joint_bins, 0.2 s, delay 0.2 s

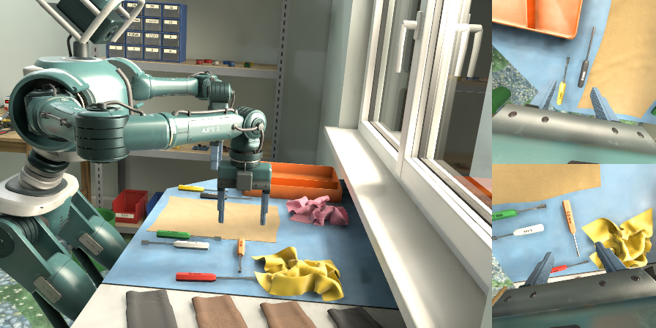R joints 95 52 -94 97 93 -89 -49, 484 -264 843, 1 1 -100, 100 6 1, 79. L joints 88 43 -84 121 91 -94 76, 373 138 846, 0 0 -100, -2 -100 0, 65. Torso joints 262. Base. Camera 541 -1229 1242, -6 96 -28, 100 7 6

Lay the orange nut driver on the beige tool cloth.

123 128 127 127 124 133 128 103 122 134 124 133 120 133 128 102 128 128 128 128
